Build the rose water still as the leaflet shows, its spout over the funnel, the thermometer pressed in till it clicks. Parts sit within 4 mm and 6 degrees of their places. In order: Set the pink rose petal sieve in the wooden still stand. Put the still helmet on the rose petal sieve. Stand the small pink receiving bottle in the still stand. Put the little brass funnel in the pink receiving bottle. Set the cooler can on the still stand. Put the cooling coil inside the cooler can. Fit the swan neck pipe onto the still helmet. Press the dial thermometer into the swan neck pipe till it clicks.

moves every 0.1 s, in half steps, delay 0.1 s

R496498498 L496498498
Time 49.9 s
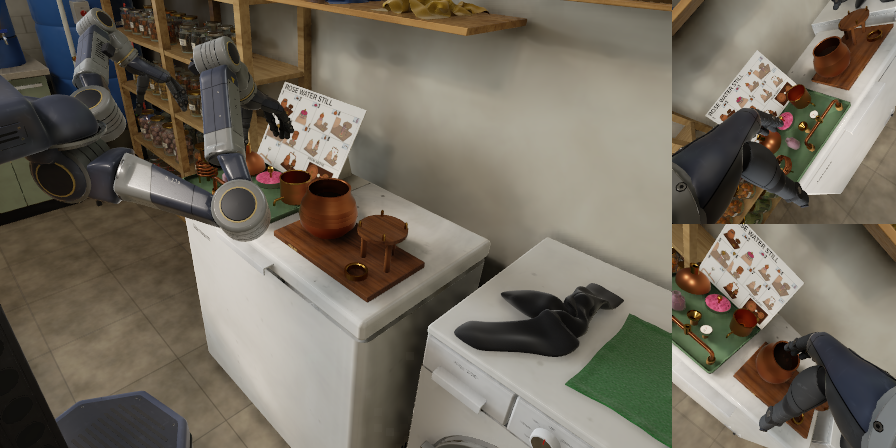C532 R459600499499600505559497581096t515488623i521606624m504606625r487607622l472604602e461601419 L383601554502600498404502471096t515512623i521394624m504394625r487393622l472396602e374583486

B500498496
B501492485
B502484471
R505500496 L505500496 B503477458
B504471446
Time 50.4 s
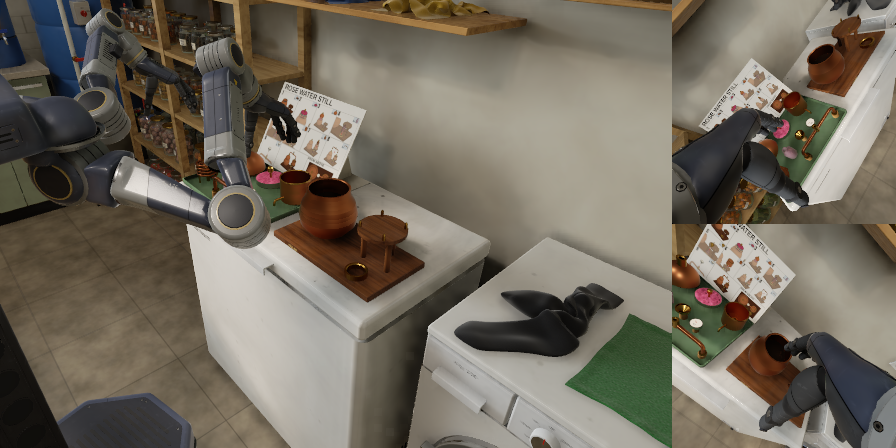C532 R467600487500600504565497576096t515488623i521606624m504606625r487607622l472604602e464601406 L397602548502600498402502478096t515512623i521394624m504394625r487393622l472396602e383583480

B504466437
B504462431
B504461428
B504461428
B503463431
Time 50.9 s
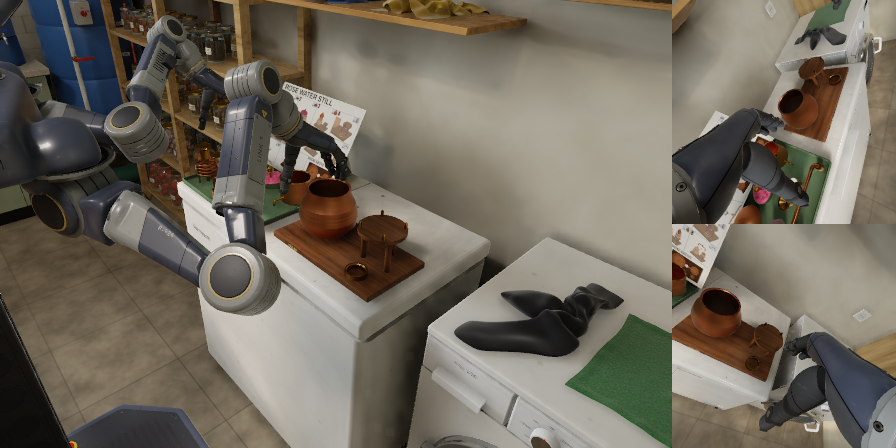C532 R494600439501600505582497556096t515488623i521606624m504606625r487607622l472604602e469601363 L441602517501600498400501504096t515512623i521394624m504394625r487393622l472396602e409583455

B503466437
B503471446
L493498505 B503477458
B503484471
B502492485
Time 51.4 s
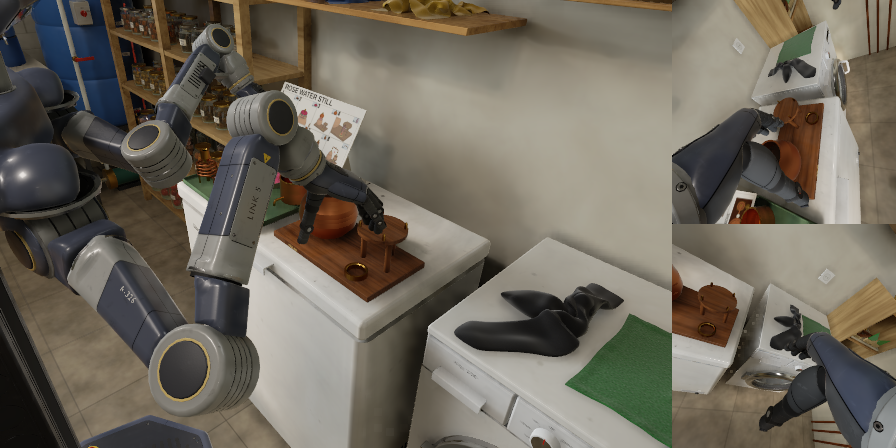C532 R503600401501600505592497540096t515488623i521606624m504606625r487607622l472604602e465601333 L467601487501600498403501523096t515512623i521394624m504394625r487393622l472396602e424583435

hold
hold
hold
hold
hold
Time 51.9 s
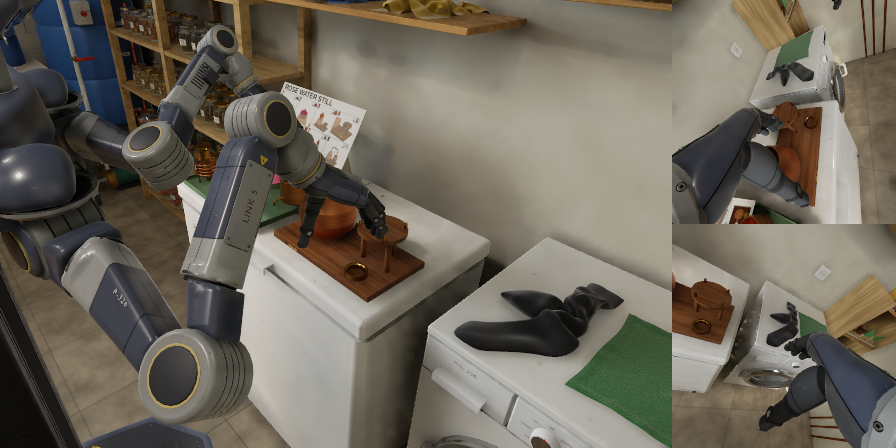C532 R503600402502600504592497540096t515488623i521606624m504606625r487607622l472604602e465601332 L466601488501600497403502523096t515512623i521394624m504394625r487393622l472396602e424583434

hold
hold
hold
hold
Lr500503501
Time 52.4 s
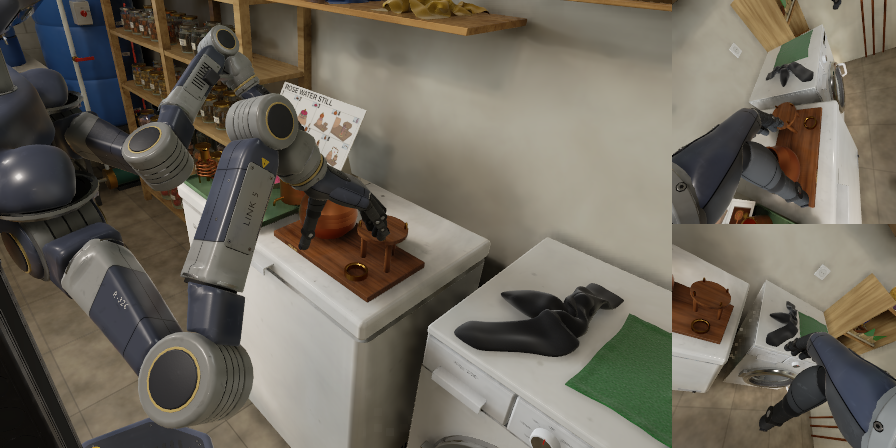C532 R503600402502600504592497540096t515488623i521606624m504606625r487607622l472604602e465601331 L467601488501600497403501523096t515512623i521394624m504394625r487393622l472396602e424583434

Li501500500m501500500r500525500l501510505
Li502500500m502500500r501555484l504540505
Li502500500r502558458l507562483
R497498501 Lr502537446l506551456
Lr501512463l503523457
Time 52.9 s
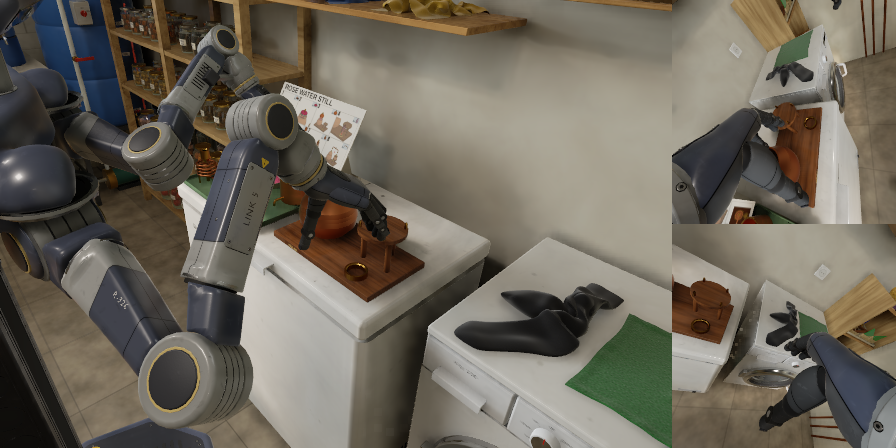C532 R503600402502600504592497540096t515488623i521606624m504606625r487607622l472604602e465601331 L467601488501600497403501523096t515512623i523394624m506394625r489459582l478459586e424583433

Lr501501485l500502474
Lr501500496l500500494
R496498498 L496500503t500495501i501508501m500505500l500500496
R500498484500504500500e487490482 L493506517503500499500t500488501i501515501m500512500r500500499e503488506
R504498468500508500500e474484465 L490512535504502497500t500488501i500514501m500512500e503472511
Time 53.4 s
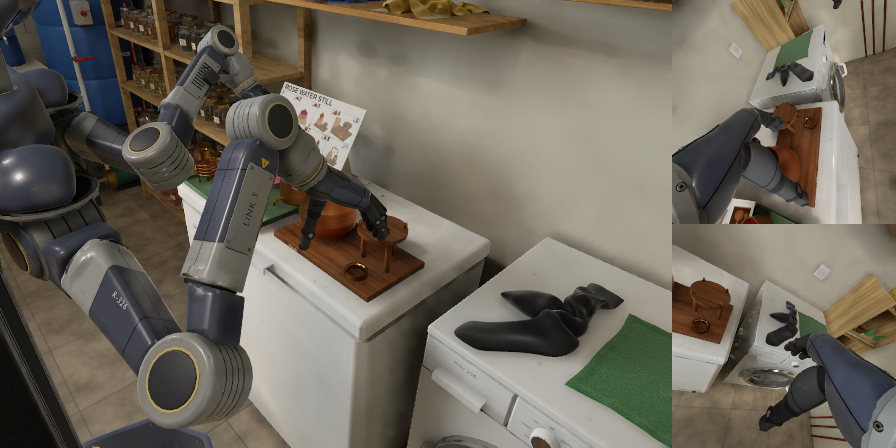C532 R504600400502600504592497539096t515488623i521606624m504606625r487607622l472604602e464600330 L467602489501600498403501524090t515507624i524403626m506399625r490460566l478461560e424582434

R506498447500512500500e466492461 L485520556505502498500t500487500i500511500m500512500e509464521
R507498429500518500500e452492454 L483528573508502498500t500488500i500511500m500512500e513470534
R505498412500526500500e440488447 L482536588512504495500t500487500i500511500m500512500e519476549
R502498401500532500500e439496453 L479540598515506494500t500494500i500504500m500510500e526496562
R496500398500534500500e443508462 L478540599516506495500t500496500i500503500m500505500e528514570
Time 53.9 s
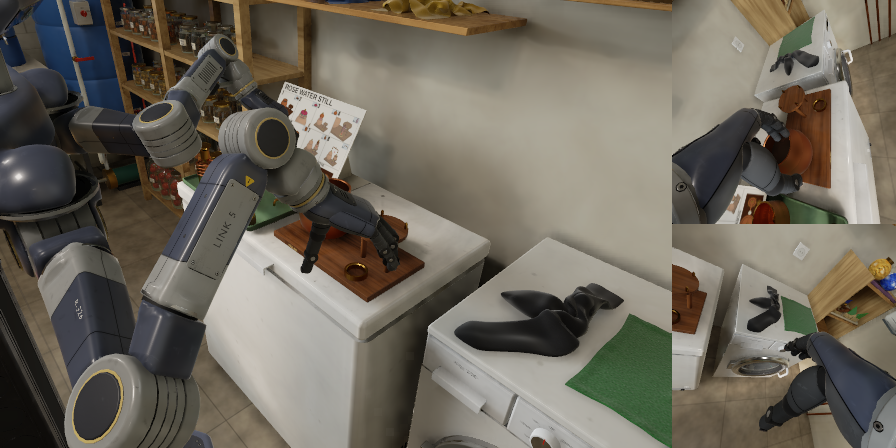C532 R506600379502600504598497519096t515488623i521606624m504606625r487607622l472604602e450598317 L463610510505600506404503527054t515488624i524420626m506418625r490460566l478461560e429575445

R492500398498534499500e445510468 L478540599516506495500t500497500m500503500e526524569
R487498399498534499500e445508472 L478542599517506493500t500496500i500504500e521528575
R479496400500536500500e444508474 L478542599519506494500t500488499i499507499m500506499r500500497l501499498e517528573
R471498402500534500500e442510477 L479542598519506494500t500497500i500502500m500502500r500500499l501500500e511528572
R469500406498530499500e443510480 L477542597518506492500t500502500i500498500m500499500r500500501e510528574
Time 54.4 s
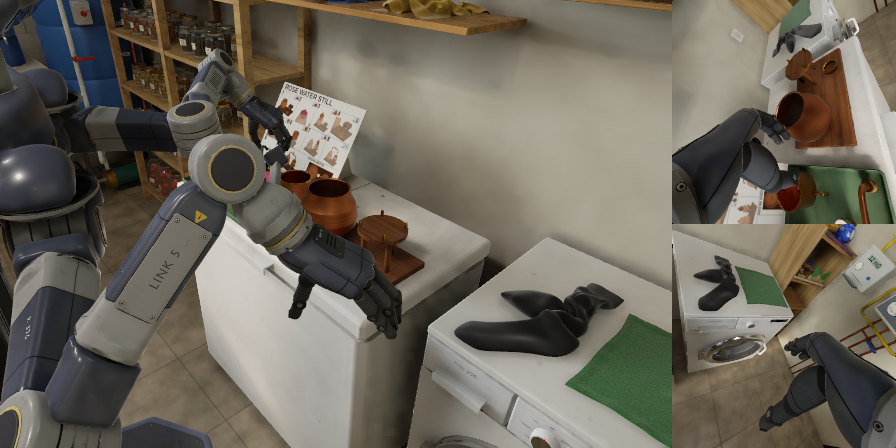C532 R502600351504600504599497486096t515488623i521606624m504606625r487607622l472604602e434601309 L458622538510597522406502534039t515479624i523426625m506424625r490460564l479461559e434582465

R469498419498524499500 L478542599518506492500l500500501e504532577
R471498436499518502500e469516494 L479544598519508494500e497532576
R478498456499512502500e485518499 L479546598519508494500e495530577
R486500472500506500500 L480548596517506493500e487528577
R492498486 L480546596517504493500e481540576
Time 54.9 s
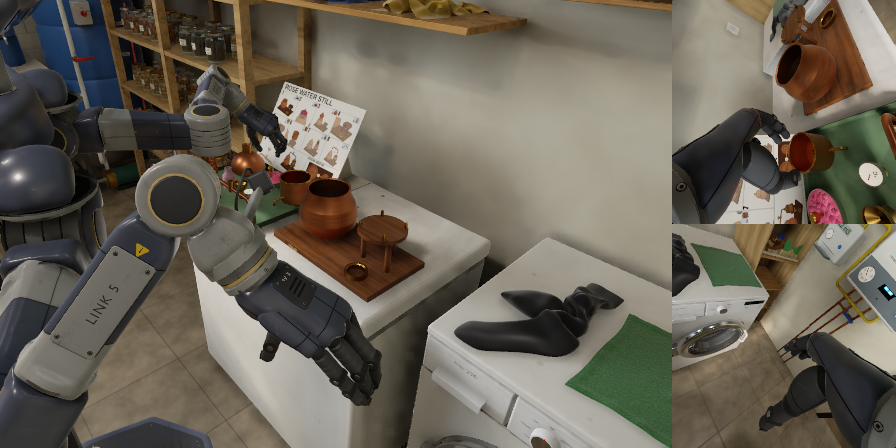C532 R497600335504600503596497472096t515488623i521606624m504606625r487607622l472604602e425605307 L453634565518591537408502540048t515485624i524422625m506421625r490460566l479461560e433590487

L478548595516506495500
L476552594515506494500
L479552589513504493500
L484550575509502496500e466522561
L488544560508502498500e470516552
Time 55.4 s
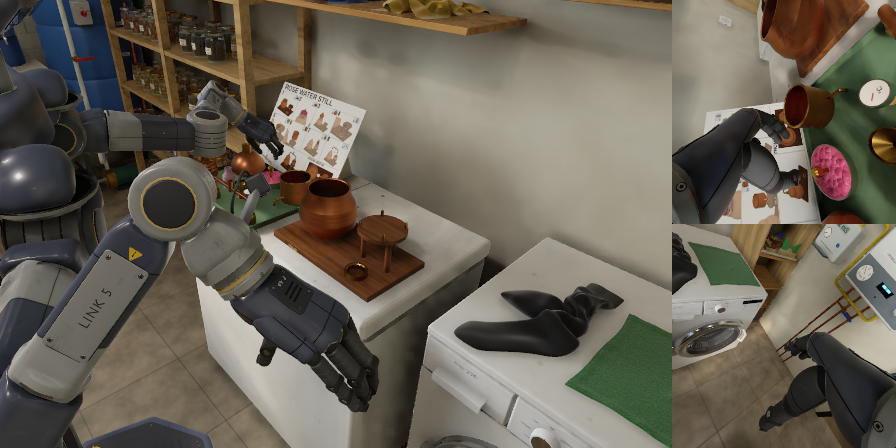C532 R496600335504600503596497472096t515488623i521606624m504606625r487607622l472604602e424605307 L448648590523586546410500544048t515485624i524422625m506421625r490460566l479461560e424600507

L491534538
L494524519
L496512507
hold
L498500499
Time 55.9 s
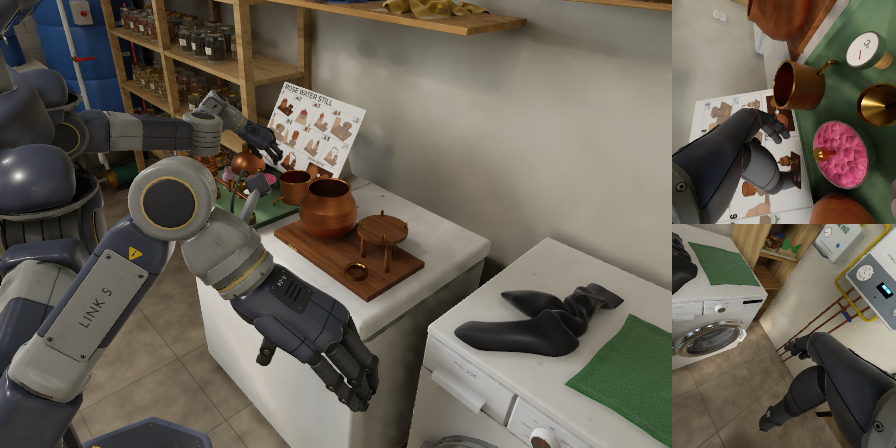C532 R496600335504600503596497472096t515488623i521606624m504606625r487607622l472604602e424604307 L447654596524584548411500545048t515485624i524422625m506421625r490460566l479461560e420602512

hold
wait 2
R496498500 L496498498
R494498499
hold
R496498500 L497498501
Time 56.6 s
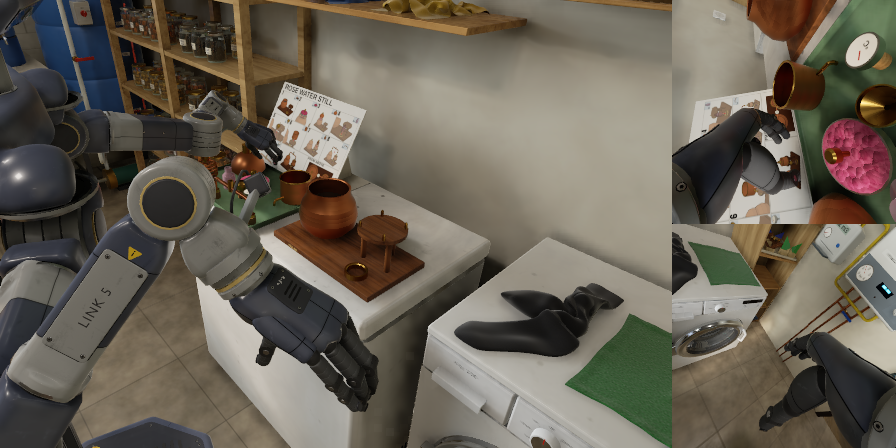C532 R496600335504600503596497472096t515488623i521606624m504606625r487607622l472604602e424605307 L447654595524584548411500545048t515485624i524422625m506421625r490460566l479461560e421602512

hold
hold
L493494496
L484488491
L470480484
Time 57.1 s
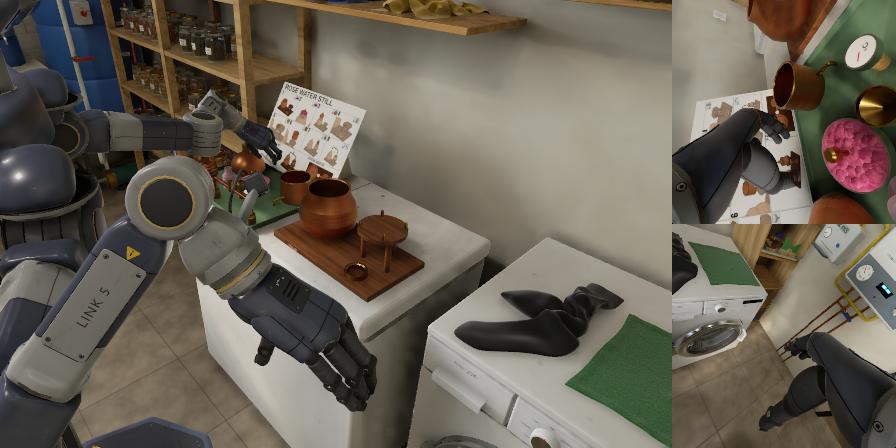C532 R496600335504600503596497472096t515488623i521606624m504606625r487607622l472604602e424604307 L446653595524584548410500545048t515485624i524422625m506421625r490460566l479461560e421602511

L456476476497502501500
L452484471e507494492
L455504473e505502491
L467518482e501510494
L481524492
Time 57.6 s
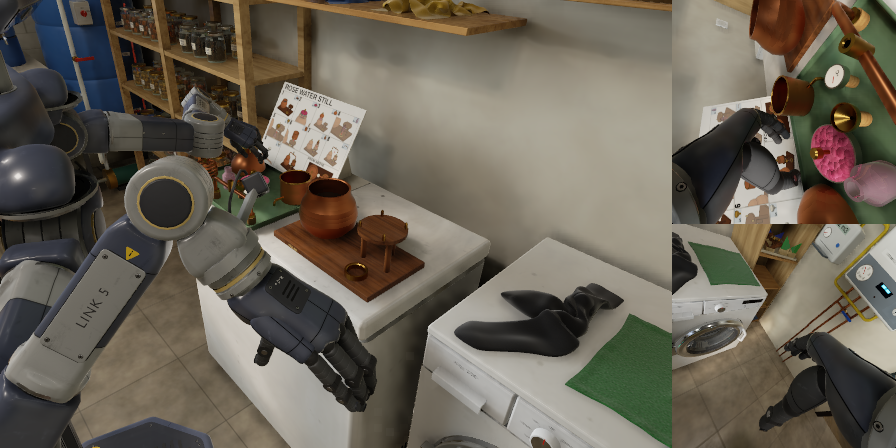C532 R496600335504600503596497472096t515488623i521606624m504606625r487607622l472604602e424604307 L435651588524585547411500545048t515485624i524422625m506421625r490460566l479461560e423602508

L494518499
L497508501
hold
hold
L499510502t500494500i500505500m500505500
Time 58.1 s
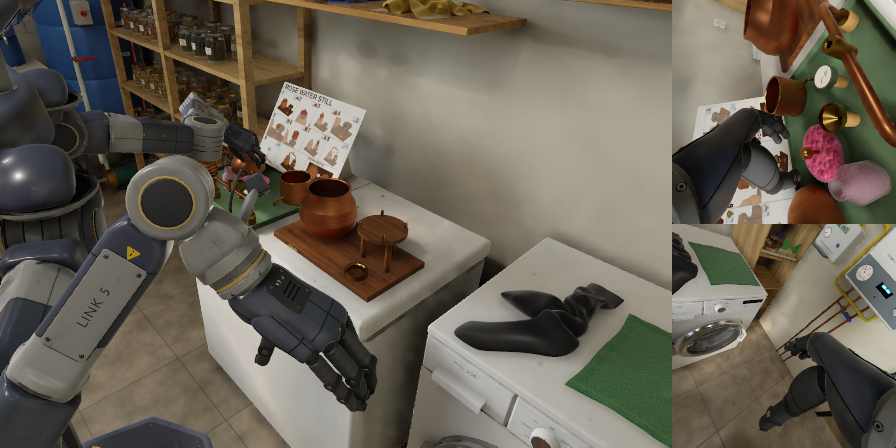C532 R496600335504600503596497472096t515488623i521606624m504606625r487607622l472604602e424604307 L435654588524585547411500545048t515485624i524422625m506421625r490460566l479461560e422604508

L502522505
L501532507i500505500m500505500
L500536504t500496500i500505500m500505500
L499532502t500496500i500505500m501505500
L500522500i500505500m501505500
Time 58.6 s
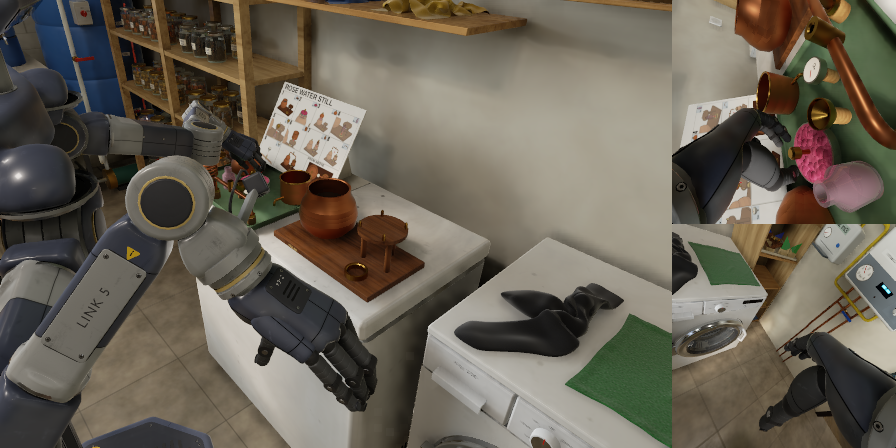C532 R496600335504600503596497472096t515488623i521606624m504606625r487607622l472604602e424604307 L435662589524585547411500545032t515477624i524430625m506430625r490460566l479461560e421608509

L498512499t500496500i500505500m500505500
Lt500496500i500505500m500505500e501494503
Lt500496500i500505500m500505500
Lt500496500i500505500m500505500
Lt500496500i500505500m500505500
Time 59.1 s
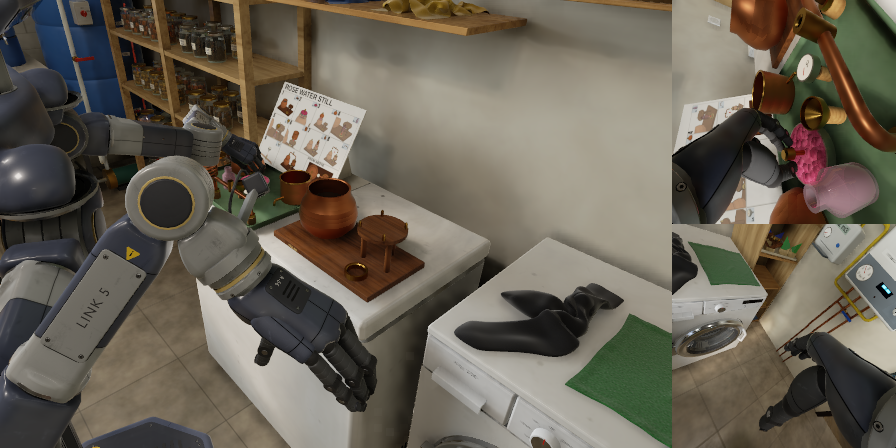C532 R496600335504600503596497472096t515488623i521606624m504606625r487607622l472604602e424604307 L435664589524585547411500545019t515472624i524438626m506437625r490460566l479461560e421608509

Lt500496500i500506500m500505500
Lt500498500i500500499m500505500
Lt500493498i499504498m500503498r500500499
Lt501481494i498508497m499507496r500500497l500500498
Lt503472489i498513495m499511493
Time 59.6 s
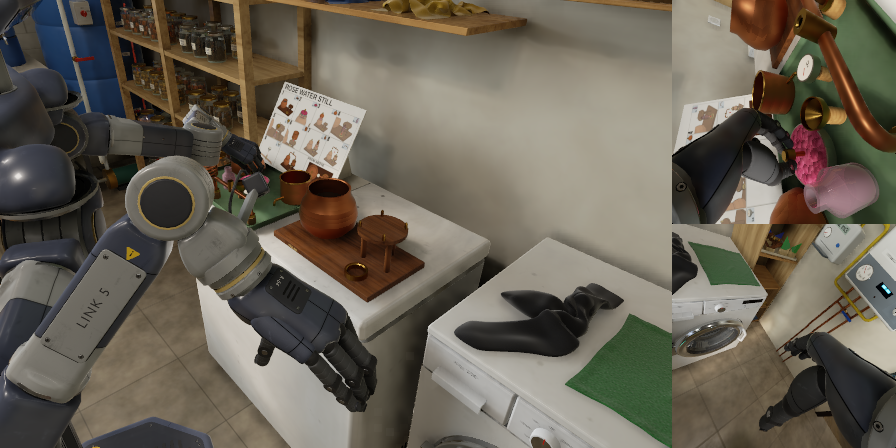C532 R496600335504600503596497472096t515488623i521606624m504606625r487607622l472604602e424604307 L435664589524585547411500545014t515469624i523441625m506440625r490460565l479461559e421608509

Lt502479492i498510496m499510495r500500497l501500497
Lt502479492i498511496r500500497
Lt502479493r500500497l501499497
Lr500500497
L497496501
L497484501r500499497l500500498
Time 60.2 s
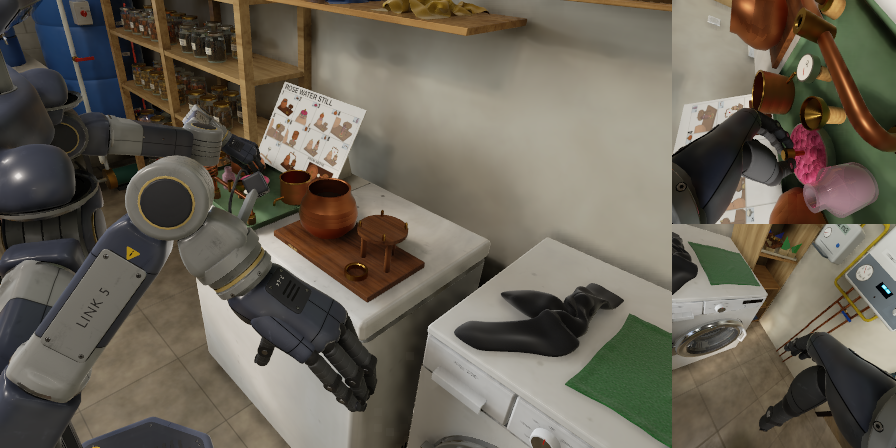C532 R496600335504600503596497472096t515488623i521606624m504606625r487607622l472604602e424604307 L435664589524585547411500545012t515468624i523441625m506441625r490460560l479460555e421608509

L498468499
L499446497
L502428496t501478492i498512496m500511495r499499498l500499498
L507412492497500501500t502475490i498513495m500512494e515454494
L510402485t502472488i498515494m499514493e517446489
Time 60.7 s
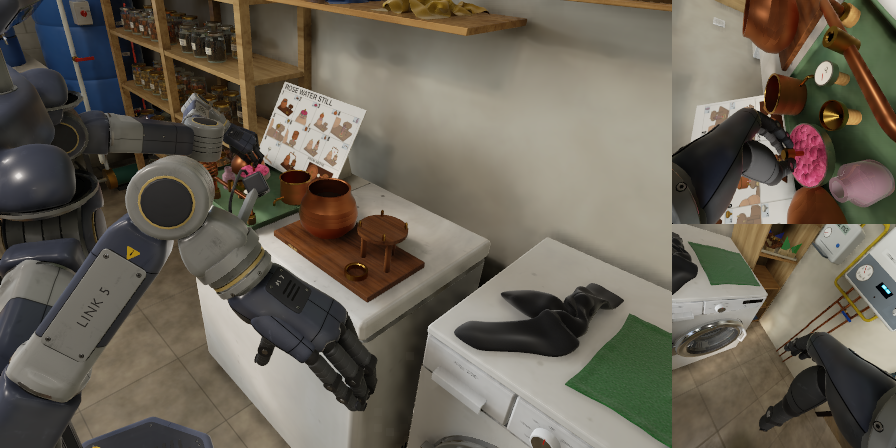C532 R496600335504600503596497472096t515488623i521606624m504606625r487607622l472604602e424605307 L436651589524585547411500545012t516468624i524441625m506441625r490459557l479459552e423601508

L521402475t502471487i497515494r500499499l500499499e520448479
L531410464
R498498499500502500500 L543426451t503472488m500515493
L553440440497500501500
L561456433e526476432
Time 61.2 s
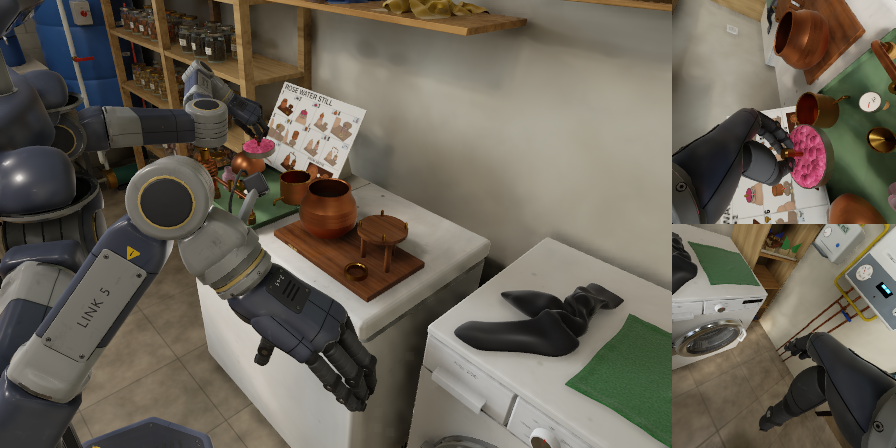C532 R496600335504600503596497471096t515488623i521606624m504606625r487607622l472604602e424604307 L445627579523586546411500545011t515467624i523441625m504441625r490458556l478458551e430590497

L563466430e522480426
L565474426e519490419
L565478426497498501500e513496425
L565484426e509498425
L567486427e504498429
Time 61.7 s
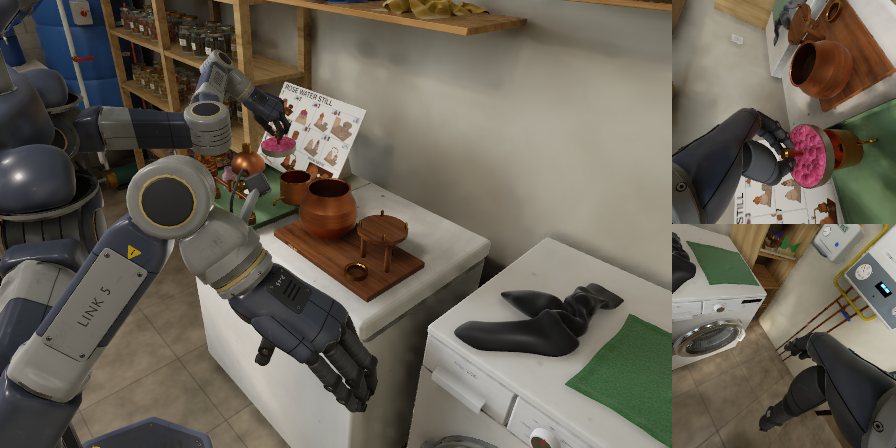C532 R496600334504600503596497471096t515488623i521606624m504606625r487607622l472604602e424604307 L463619559522587544410500545011t515467624i523441625m504441625r490458556l478458551e434587476

L568488425e501500432
L566490425498500499500e497504435
L565492426t502473488r500499500e495504443
L565496426e493504446
L565504426499500502500e490510447
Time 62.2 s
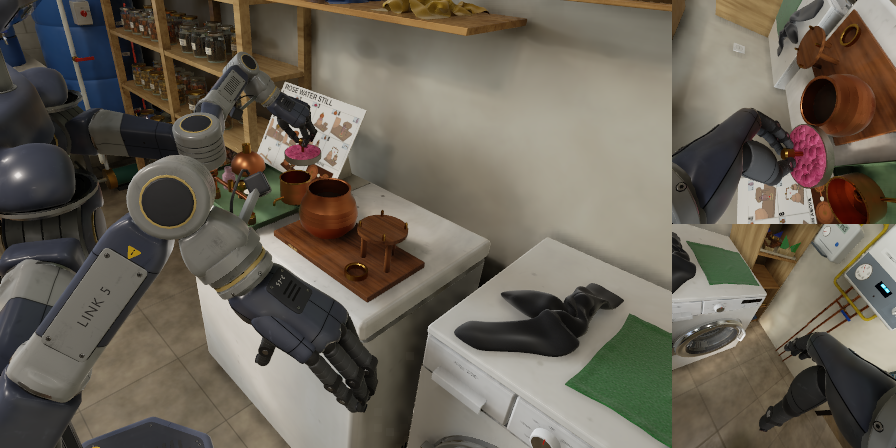C532 R496600334504600503596497471096t515488623i521606624m504606625r487607622l472604602e424604307 L482617539522587543410500544011t515467624i523441625m504441625r490457556l478458551e433588458

L563508430e489512453
L552518442e491512466
L538526455e492516473
L522528473
L506524489t501473488i498516494m501515492
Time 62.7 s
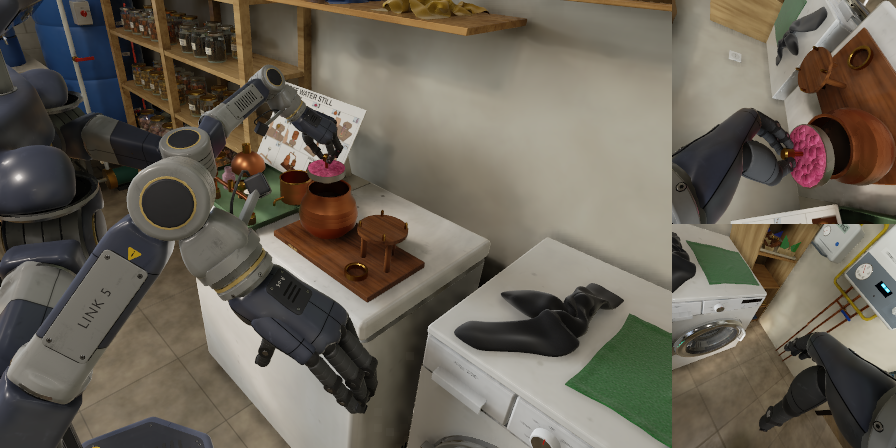C532 R496600334504600503596497471096t515488623i521606624m504606625r487607622l472604602e424604307 L497622522521588543410499544011t515467624i523441625m504441625r490457556l478458551e431592449

L499514497
hold
hold
L495502502491500500500i496512495
L494504503486500501500
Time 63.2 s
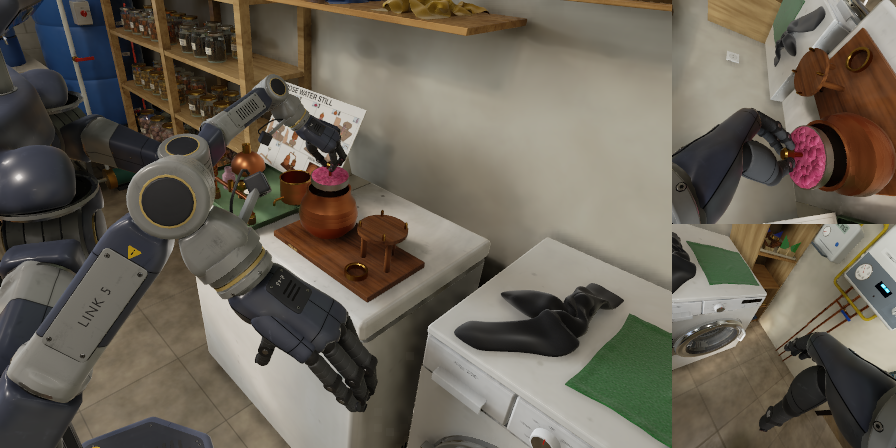C532 R496600334504600503596497471096t515488623i521606624m504606625r487607622l472604602e424604307 L498625521521588542410500544009t515466623i525444625m504441625r490457556l478458551e431593449

L495504504486500501500
L495502504486500501500
hold
hold
L496498498m501516491
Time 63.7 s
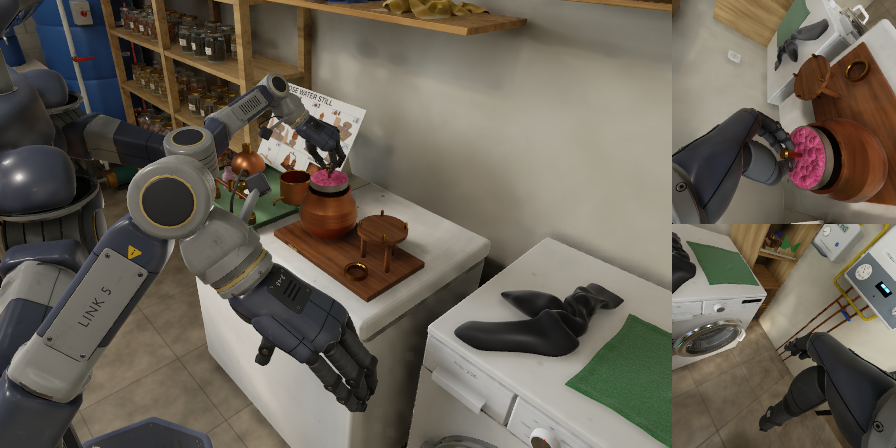C532 R496600335504600503596497471096t515488623i521606624m504606625r487607622l472604602e424604307 L497626522520592533410504544009t514466623i524444625m504441625r490457556l478458551e432591453

hold
hold
hold
L496500503
L496500503
hold
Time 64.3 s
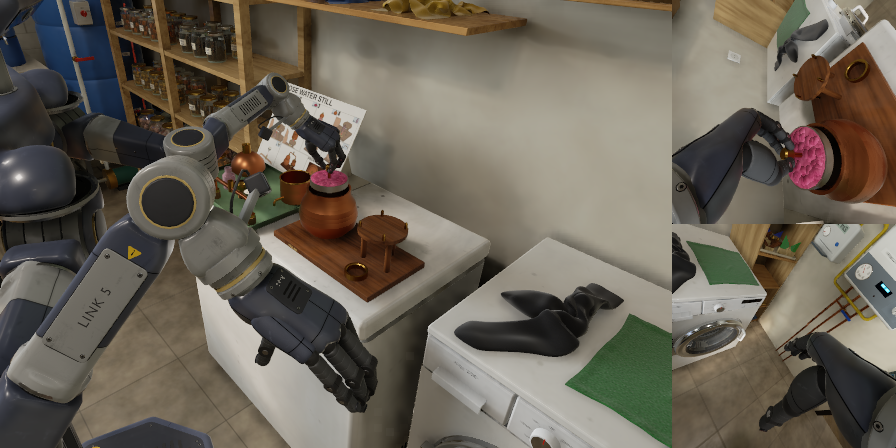C532 R496600334504600503596497471096t515488623i521606624m504606625r487607622l472604602e424604307 L497627522520592533410504544009t514466623i524444625m504441625r490457556l478458551e432591453

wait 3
L497500501498500499500
hold
L496502500497500501500
L496506500
L497508501
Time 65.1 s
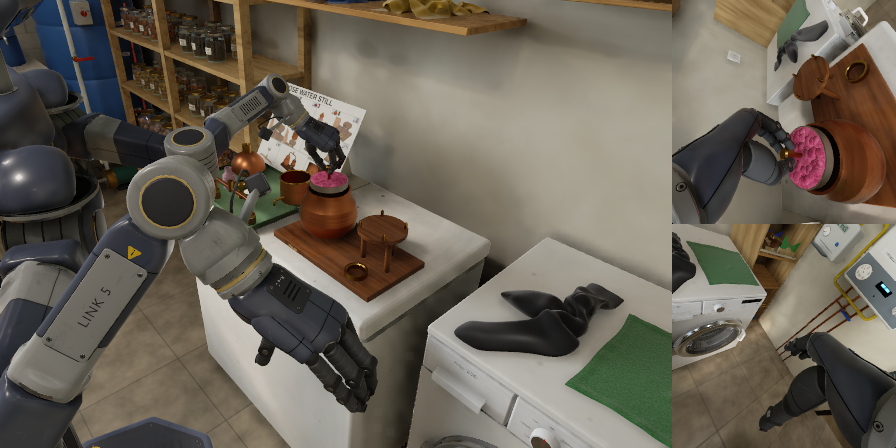C532 R496600334504600503596497471096t515488623i521606624m504606625r487607622l472604602e424604307 L497628522520593531410504544009t514466623i524444625m504441625r490457556l478458551e432592454

L497508501t502473489i497513495m501517491
L496510500
L496510500
L497510501
L497510501e500500500
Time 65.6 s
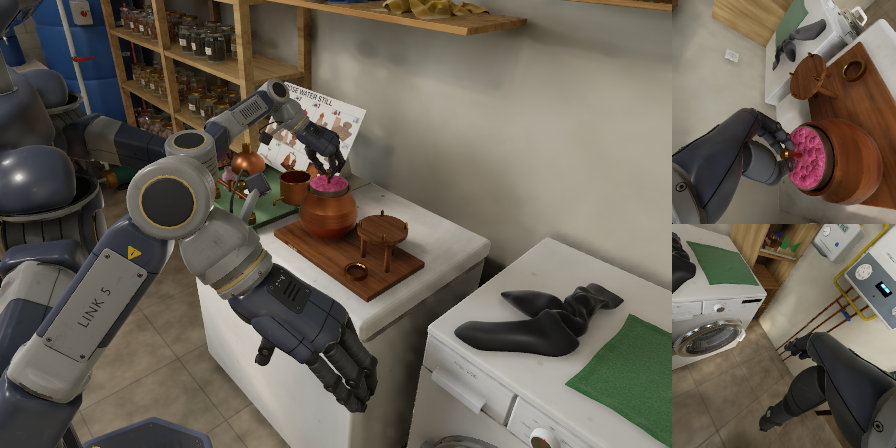C532 R496600334504600503596497471096t515488623i521606624m504606625r487607622l472604602e424604307 L497631522520593531410504544009t514467624i524444625m503441625r490457556l478458551e432593453

L497508501i496514494m502518490
L497506501
L497510501m500516491
L497510501t503471488i498509496m496514494
L496510500t505470487m496514493
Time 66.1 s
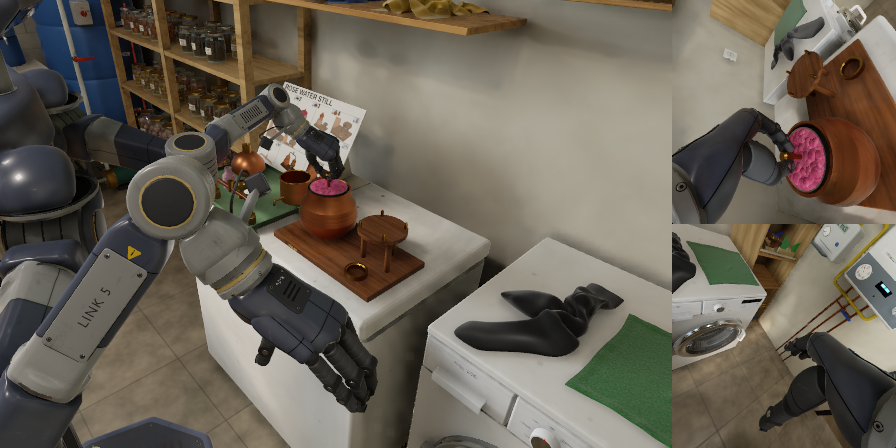C532 R496600334504600503596497471096t515488623i521606624m504606625r487607622l472604602e424604307 L497634522520593531410504544010t512468624i522447624m508440625r490457556l478458551e432594453

L496510500i499508497m497516492
L497510501
L497508501t506472488m499518490
L496508503m500520489
L497508501
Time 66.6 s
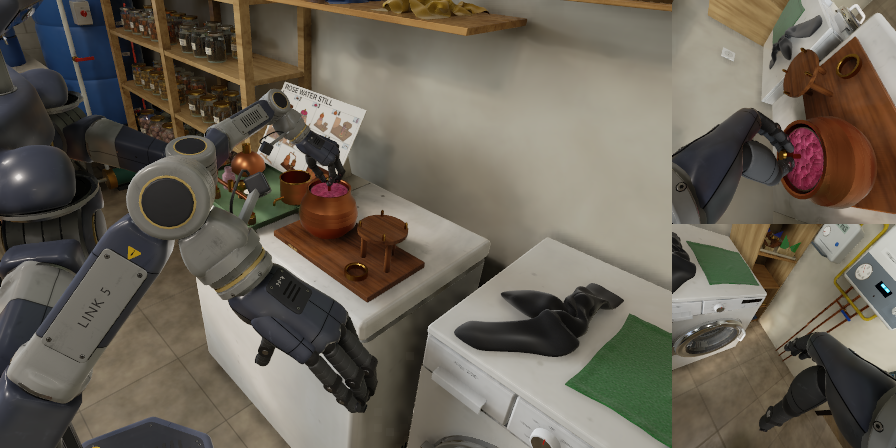C532 R496600334504600503596497471096t515488623i521606624m504606625r487607622l472604602e424604307 L497637522520593531410504544008t514466623i522447624m508439626r490457556l478458551e431596453

L497510501m497519490
L497510501
L497508501
L497504501
hold
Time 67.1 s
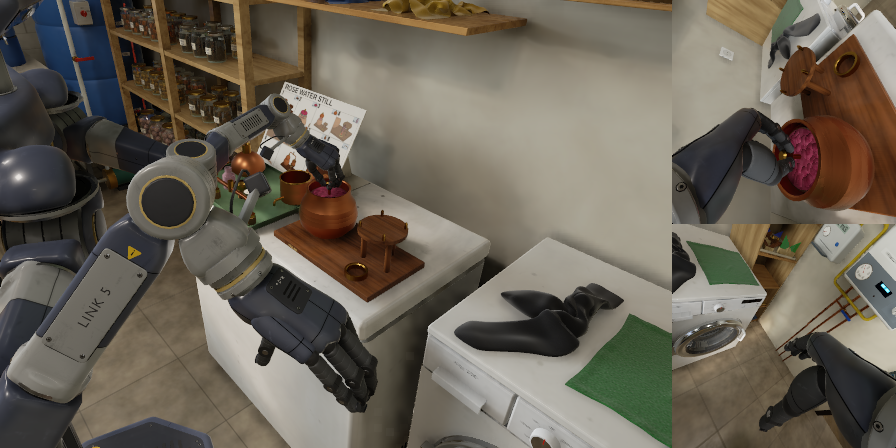C532 R496600334504600503596497471096t515488623i521606624m504606625r487607622l472604602e424604307 L497639521520593531410504544008t514466623i522447624m509439626r490457556l478458551e431597453

hold
Li499506497
Lt503480493i499504498m497515493
Lt501493498i500501499m498505498
Lt500501500i500499500m500499500
Lt500502500i500498500m500498500
Lt500503500i500497501m501498500
Lt500504500i500496501m501497500
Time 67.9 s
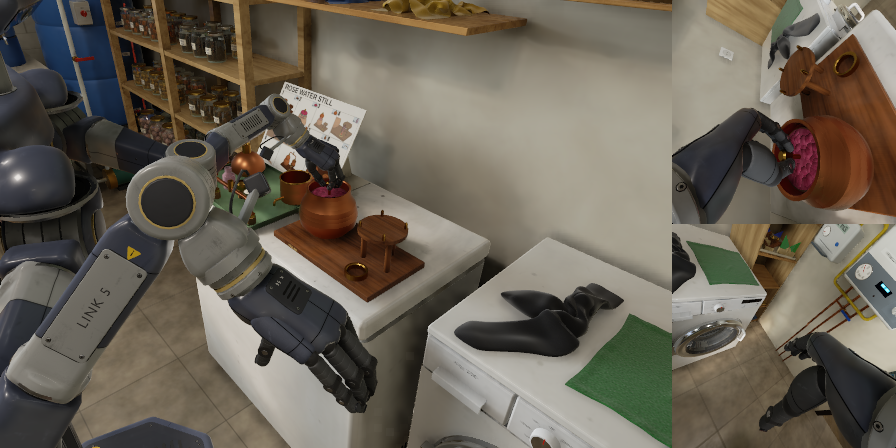C532 R496600334504600503596497471096t515488623i521606624m504606625r487607622l472604602e424604307 L497639521520593531410504544013t514468624i522445624m510436626r490457556l478458551e431597453

L496500503t500512500i501483501m500489499r500502504l500502504
Lt501519501i501473500m498483499r500501503l500501503
Lt501517501i501473500m498484500r500502507l501502506
Li500486500m497491500r500501504l500501503
Li500497500r500500504l500500503
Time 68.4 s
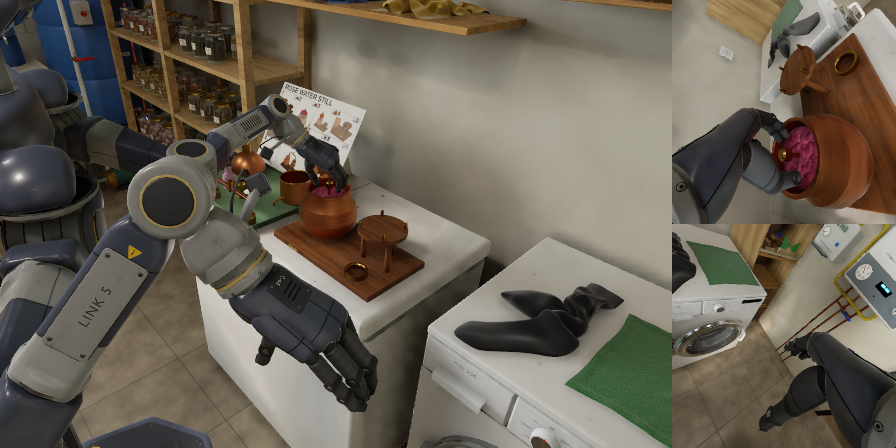C532 R496600335504600503596497471096t515488623i521606624m504606625r487607622l472604602e424604307 L497639522520593531410504544057t515488625i523415625m508417626r490459562l478461556e431598453

Lr500500502l500500502
Lr500500502
Lr500500502
Lr500500502l501500501
Lr500501501
L497496501
L497482501l500500501
L496466503e504478502
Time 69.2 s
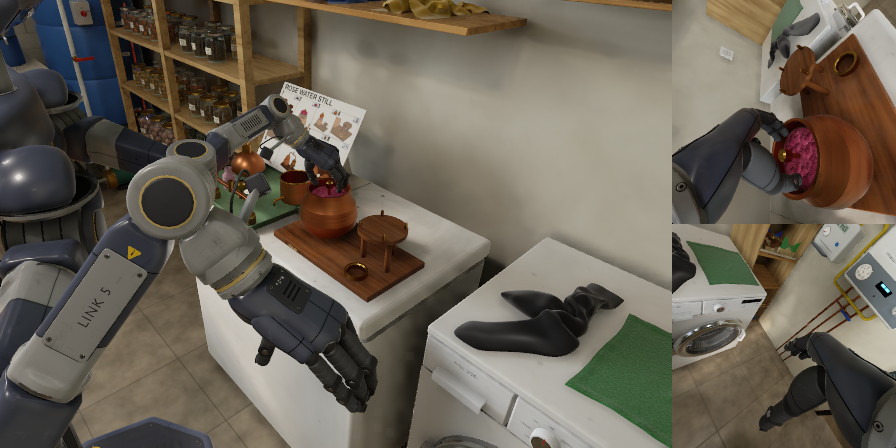C532 R496600334504600503596497471096t515488623i521606624m504606625r487607622l472604602e424604307 L497639522520593531410504544058t515490625i523416625m507417625r490460566l479461559e431597453

L487450516e505468507
L473444533503498499500e507472517
L453456557504496500500e507482529
L439474578504494500500e508490543
L433488589503492499500e509494555
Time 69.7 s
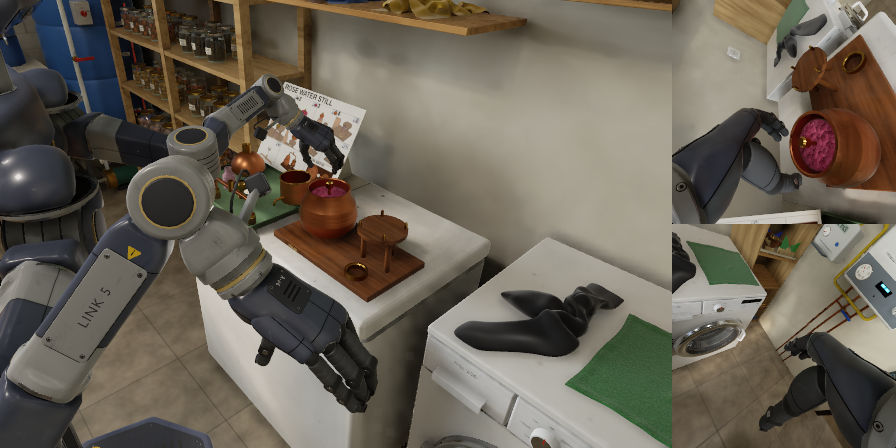C532 R496600334504600503596497471096t515488623i521606624m504606625r487607622l472604602e424604307 L490627531519592534409503542058t515490625i523416625m507417625r490460566l479461560e433591459

L432494588504492500500e507494554
L432500586505492498500e504498555
L432502586505492498500e501506560
L432506586507492499500e499510565
L432508586506492501500e496504562
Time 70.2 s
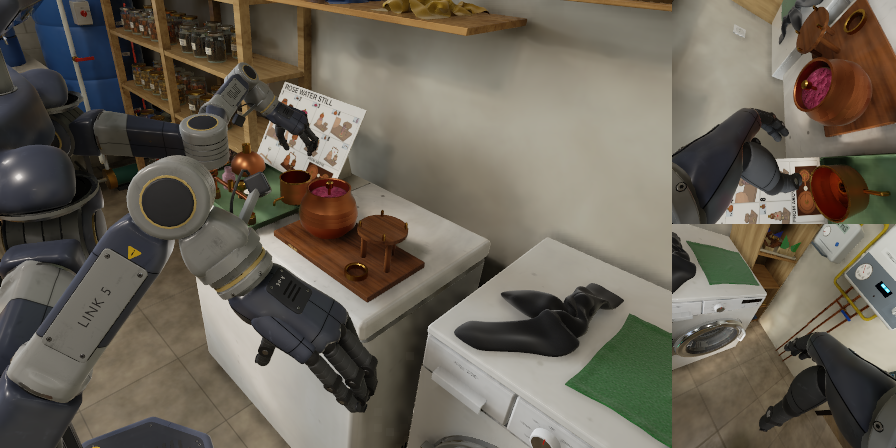C532 R496600334504600503596497471096t515488623i521606624m504606625r487607622l472604602e424604307 L472626555517590539407503535058t515490625i523416625m507417625r490460566l479461560e434591475

L432510588506490501500e492506569
L432508586507490499500e489508567
L432510586507490499500e485504569
L432514586505490498500e481504567
L432514586505492498500e476508569
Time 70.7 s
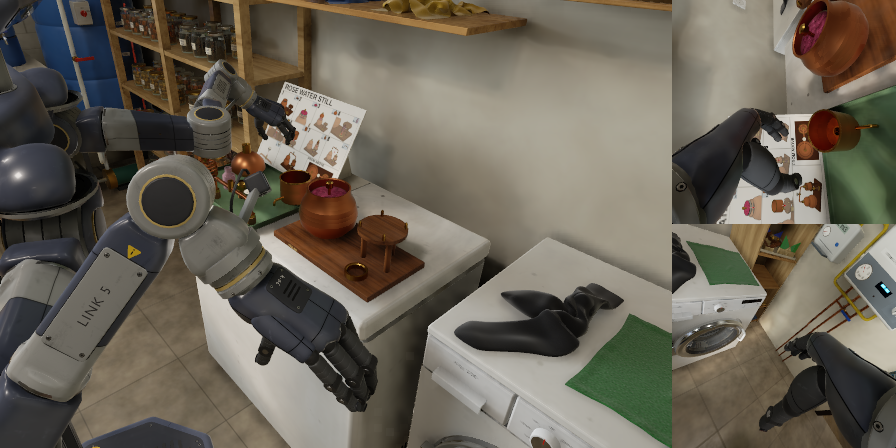C532 R496600334504600503596497471096t515488623i521606624m504606625r487607622l472604602e424604307 L452630581513587547403501526058t515490625i523416625m507417625r490460566l479461560e431592494

L432516586507492499500e471506573
L432518586507492499500
L433518584505492498500
L434522583505492498500
L436528579504494500500e451506569
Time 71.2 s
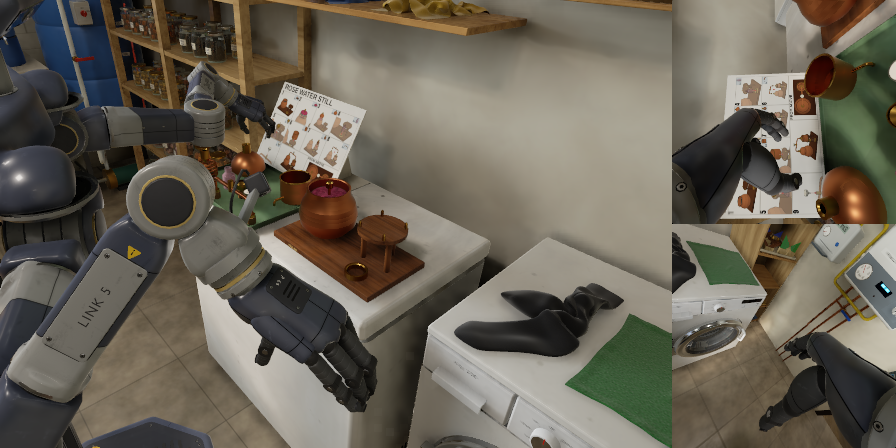C532 R496600335504600503596497471096t515488623i521606624m504606625r487607622l472604602e424604307 L435635605510585552402500519058t515490625i523416625m507417625r490460566l479461560e420595514

L445532568504496500500
L457532554503496499500
L473532533
L487526516
L494514503
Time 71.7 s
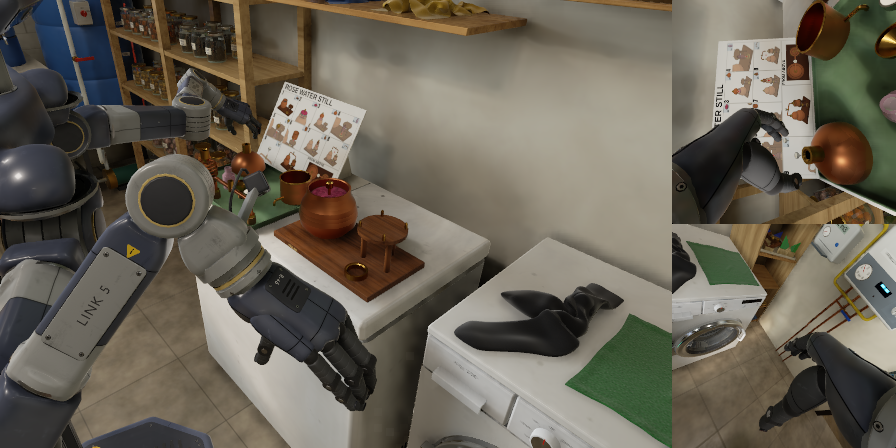C532 R496600335504600503596497471096t515488623i521606624m504606625r487607622l472604602e424604307 L425643617509584553401500517058t515490625i523416625m507417625r490460566l479461560e411598525

hold
hold
hold
hold
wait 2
L501498498
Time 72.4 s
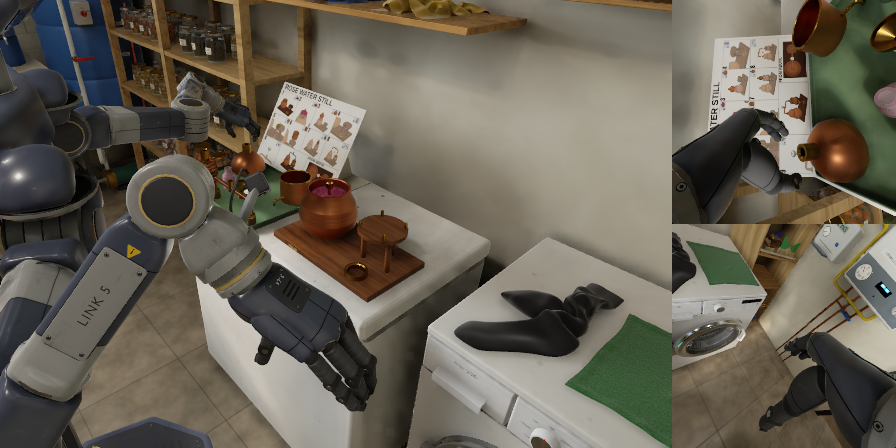C532 R496600335504600503596497471096t515488623i521606624m504606625r487607622l472604602e424604307 L425644618509584553401500517058t515490625i523416625m507417625r490460566l479461560e411598525

hold
hold
hold
L496512503t500495500i500506501m500505500
L497526505
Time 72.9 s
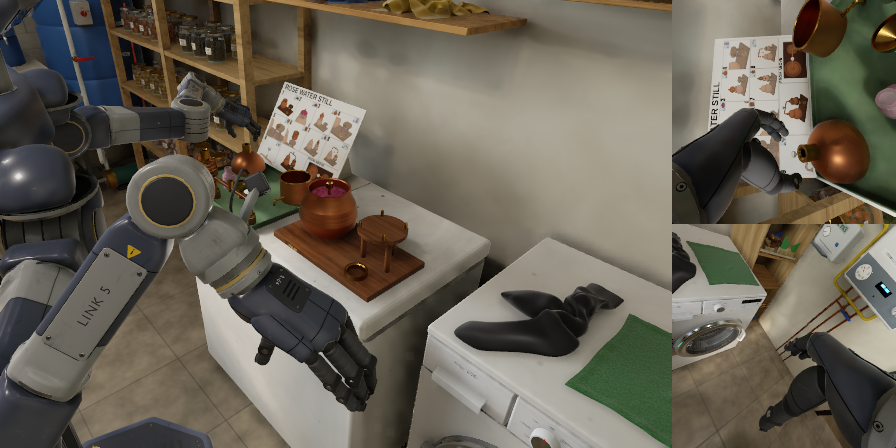C532 R496600335504600503596497471096t515488623i521606624m504606625r487607622l472604602e424604307 L425645618509584554401500517056t515489625i523418625m507418625r490460566l479461560e411599525

L500538504i500505500m500505500
L500544504t500496500i500505500m500505500e492516502
L498540504t500496500i500506500m500505500e492514502
L498528499t500496500m500505500e496510500
L498512499t500496500i500506500m500505500
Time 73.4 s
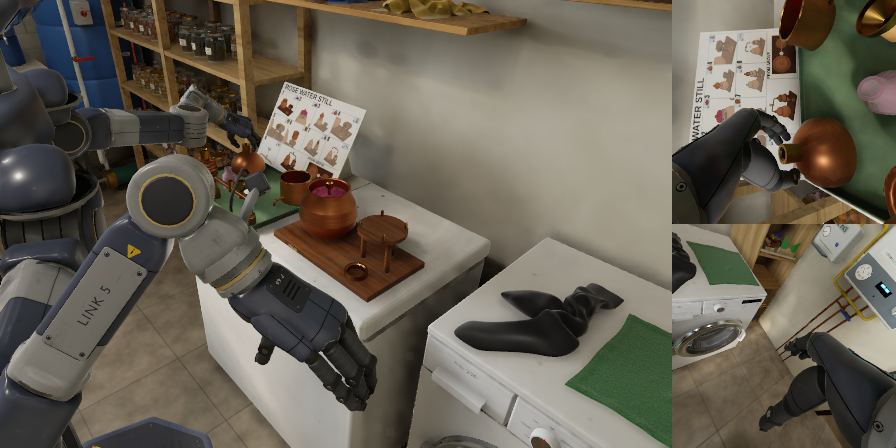C532 R496600335504600503596497471096t515488623i521606624m504606625r487607622l472604602e424604307 L425655619509584553401500516040t515482625i523427626m507426625r490460566l479461560e409603526

Lt500495500i500506500m500505500
Lt500495500i500506500m500505500
Lt500495500i500506500m500506500
Lt500495500i500501500m500506500
Lt500495500m500506500
